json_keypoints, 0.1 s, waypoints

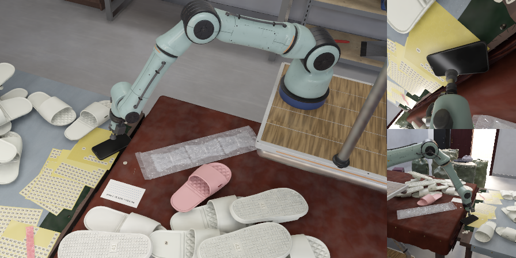R 875 257 50, 22 18 -96, -57 -77 -28, 40. Camera 325 1075 1104, 20 -67 -72, -94 -34 6
{"arm": {"points": [848.3, 235.7, 164.7, 892.2, 280.1, 57.9, 857.7, 233.9, 41.4]}}

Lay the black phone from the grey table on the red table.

{"arm": {"points": [857.2, 246.9, 157.9, 882.7, 270.4, 42.6, 870.9, 254.7, 38.5]}}
